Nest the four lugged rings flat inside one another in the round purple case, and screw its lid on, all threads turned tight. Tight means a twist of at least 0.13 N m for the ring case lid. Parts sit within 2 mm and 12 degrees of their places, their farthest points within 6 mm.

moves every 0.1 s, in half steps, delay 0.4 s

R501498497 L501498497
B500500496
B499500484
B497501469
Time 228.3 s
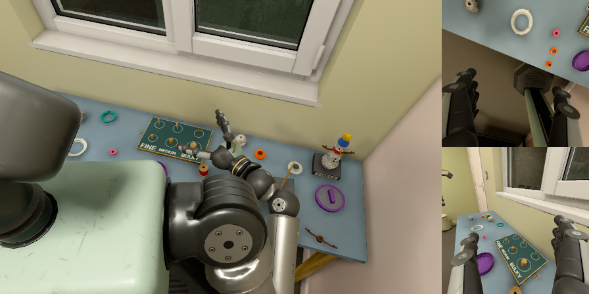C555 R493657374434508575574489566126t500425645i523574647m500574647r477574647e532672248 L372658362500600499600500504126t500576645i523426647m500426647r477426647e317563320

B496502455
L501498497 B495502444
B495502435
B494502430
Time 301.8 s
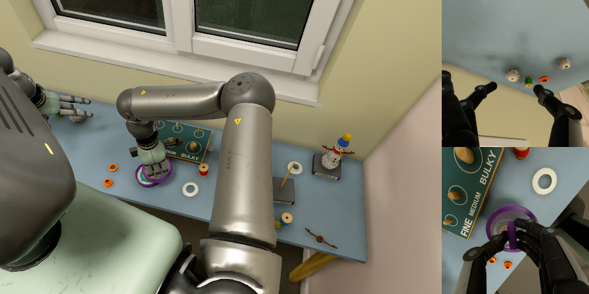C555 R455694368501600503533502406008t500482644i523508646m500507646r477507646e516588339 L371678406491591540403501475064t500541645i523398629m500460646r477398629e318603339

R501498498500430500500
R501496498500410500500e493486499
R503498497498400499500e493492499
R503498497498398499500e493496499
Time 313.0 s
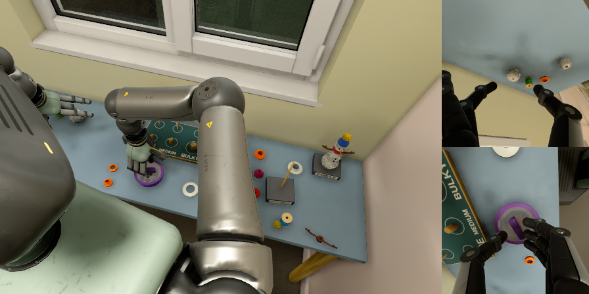C555 R447700372500600500476500403027t500477645i523521647m500522647r477522647e502592340 L372678406491591540403501475064t500541645i523398629m500460646r477398629e318603339

hold
R501504496500498500500t500501500i500499500m500499500r500499500
R501510493500494500500
R501516490500492500500
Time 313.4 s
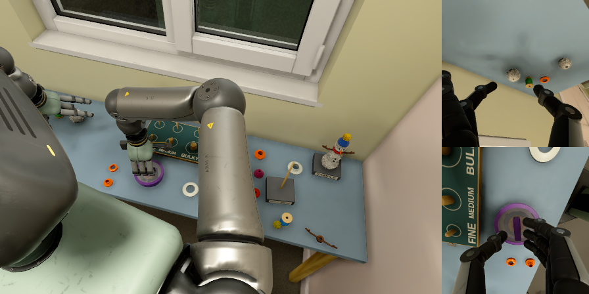C555 R447700373500600500499500400027t500477645i523521647m500522647r477522647e503593340 L372678406491591540403501475064t500541645i523398629m500460646r477398629e318603339

R501520490502494501500
R500520494502496501500
R501516498
R501508498
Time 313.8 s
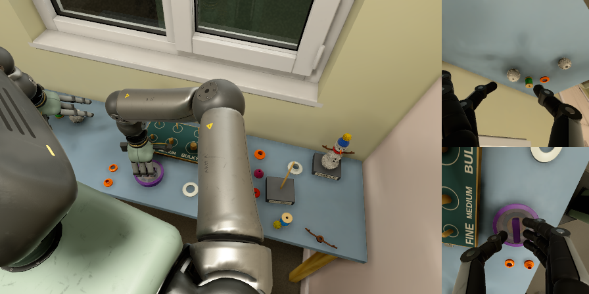C555 R447702372500600500502500400026t500477645i523521647m500521647r477521647e502593340 L372678406491591540403501475064t500541645i523398629m500460646r477398629e318603339

hold
Rt500502500i500498500m500498500r500498500
Rt500505500i500495500m500494500r500494500
Rt500505500i500495500
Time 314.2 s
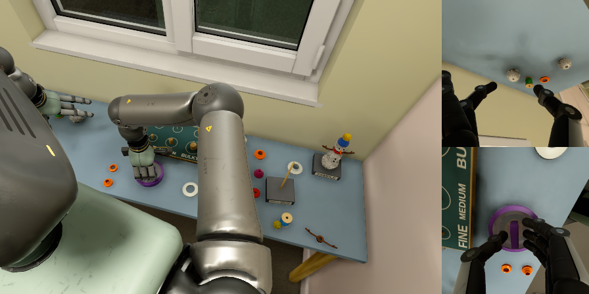C555 R447706371500600500505500400025t500478645i523520647m500521647r477521647e502596340 L372678406491591540403501475064t500541645i523398629m500460646r477398629e318603339

Rt500505500i500495500m500494500r500494500
Rt500505500i500495500m500494500r500494500
Rt500505500i500495500m500494500r500494500
Rt500500499i500499500m500494500r500494500
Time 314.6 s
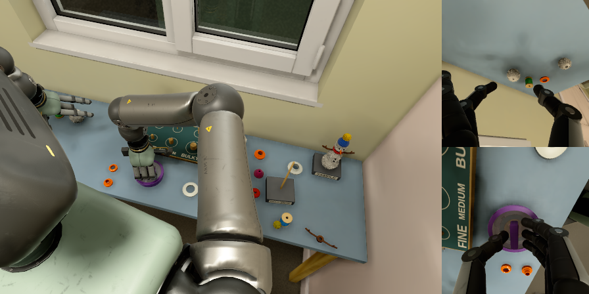C555 R446706371500600500505500400020t500480645i523518647m500518647r477518647e502596340 L372678406491591540403501475064t500541645i523398629m500460646r477398629e318603339

Rt500499499m500499499r500494499
Rt500502499i500498499m500498499r500499499
Rt500514495i500492497m500493497r500495497
Rt500525489i500487495m500487495r500490496
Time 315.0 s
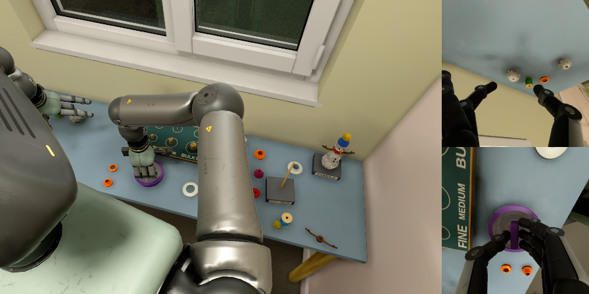C555 R447706371500600500505500400011t500483646i523514647m500512648r477511647e502596340 L372678406491591540403501475064t500541645i523398629m500460646r477398629e318603339

Rt500532482i500482492m500482492r500485493
hold
Rt500530483i500483493r500484493
hold
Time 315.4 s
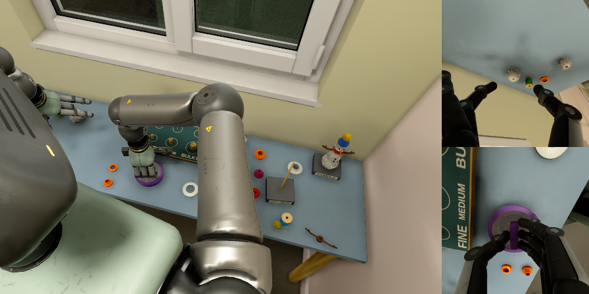C555 R447706371500600500505500400010t500484645i523513647m500511647r477510646e502596340 L372678406491591540403501475064t500541645i523398629m500460646r477398629e318603339

hold
R498510493e499524502 Le502498501
R493520489500504500500e499544502
R493520489500520500500
R493520489500540500500
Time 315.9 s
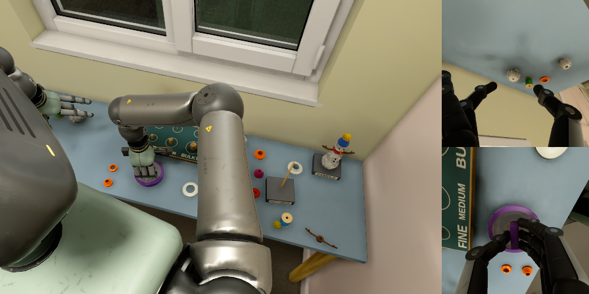C555 R446706371500600500505500400008t500485644i523512646m500511647r477509646e502596340 L372678406491591540403501475064t500541645i523398629m500460646r477398629e318603339

R493522489499564502500
R493522489500584503500e505538497
R493524489500592503500e500534497
R493524489500594503500
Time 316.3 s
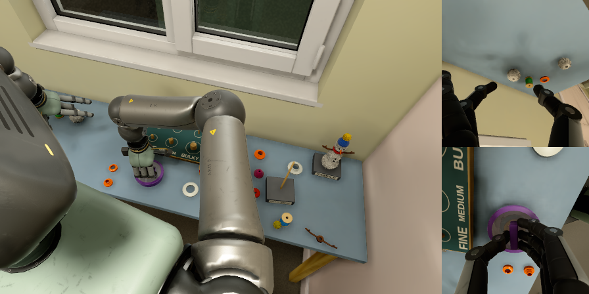C555 R446706371500600500498500400008t500485645i523512646m500510646r477509646e503600340 L372677406491591540403501475064t500541645i523398629m500460646r477398629e318602339

R493524489500596503500
R495526488500592503500
R495526488497580503500
R496526489497564503500
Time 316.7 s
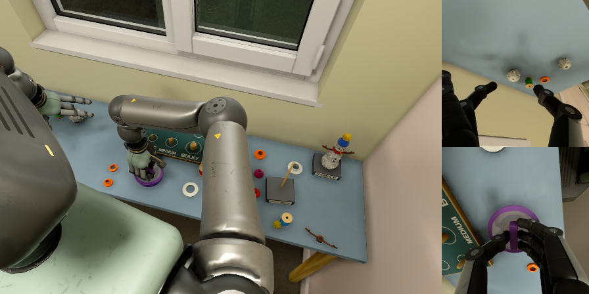C555 R446707371500600501437501423007t500484644i523511646m500510646r477508646e505606340 L372677406491591540403501475064t500541645i523398629m500460646r477398629e318602339

R496526486500544503500
R496526486500526503500e498512499
R496526486499512502500
hold
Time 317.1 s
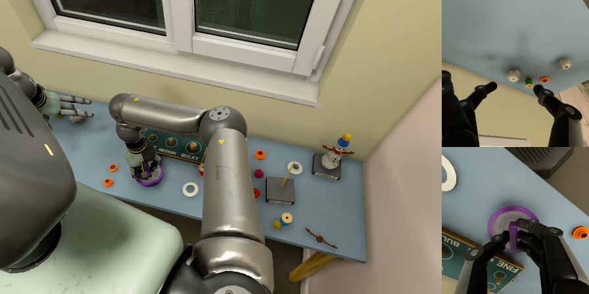C555 R446707371501600500405501469007t500484644i523511645m500509646r477508646e505611339 L372678406491591540403501475064t500541645i523398629m500460646r477398629e318602339

hold
R497526485499520502500
R497528485500542503500e503516497
R497528485499566504500e498518499
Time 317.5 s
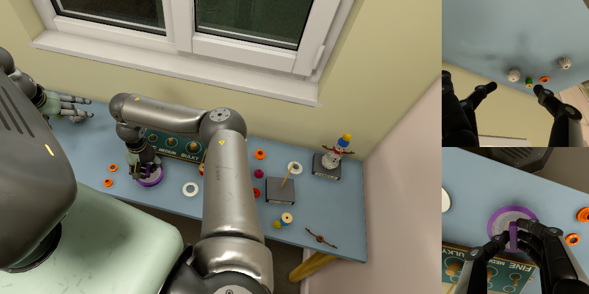C555 R446707371501600501400501492007t500484644i523511645m500509646r477508646e505611339 L372678406491591540403501475064t500541645i523398629m500460646r477398629e318602339

R497530485499584504500e496518499
R496530483500580503500e497516497
R497530482500564503500e500520497
R497530482499544502500e498526496
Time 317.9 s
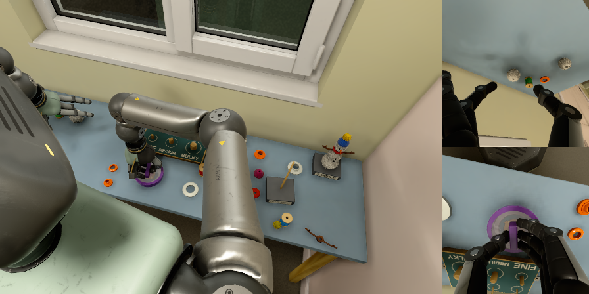C555 R446707371501600501401501513007t500484644i523511645m500509646r477508646e505612339 L372678406491591540403501475064t500541645i523398629m500460646r477398629e318603339

R497530482499526502500
R496530483499512502500
R496530483
hold
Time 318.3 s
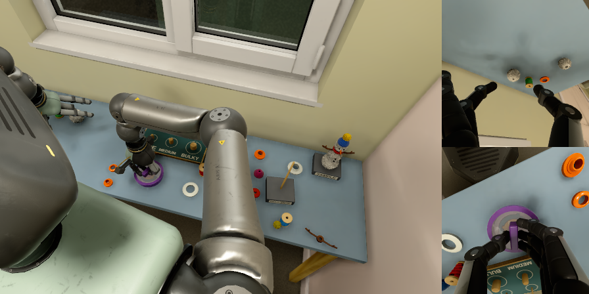C555 R446707371500600501422500562007t500485644i523511645m500510646r477509646e506612339 L372677406491591540403501475064t500541645i523398629m500460646r477398629e318603339

hold
R498516490497500500500e493500499
R501504496497496500500t500523489i500489496m500487495r500487495e493482502
R501502498500496500500t500508497i500496499m500496499r500496499e492484504
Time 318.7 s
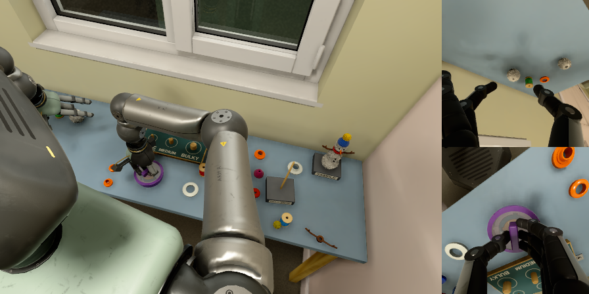C555 R446707371500600501426499567007t500485644i523510645m500510646r477510646e506612339 L372677406491591540403501475064t500541645i523398629m500460646r477398629e318603339

R501500498t500500499i500499500m500501500r500501500
Rt500500499i500500499
R503498497t500500499i500500499r500502500
R503496497i500501500m500501500
R501492498t500500499i500501500m500501500r500502500
